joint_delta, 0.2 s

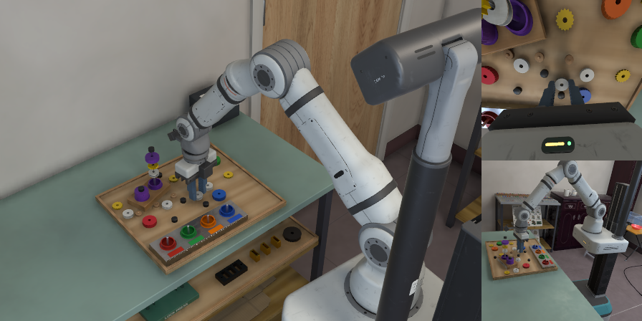R joints -12 45 96 0 39 -2, 622 119 37, 0 0 -100, 25 -97 0, 26. Torso joints 500. Base. Camera -476 750 1161, 64 -45 -63, -57 -82 0

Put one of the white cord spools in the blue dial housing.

R502453543500504523495
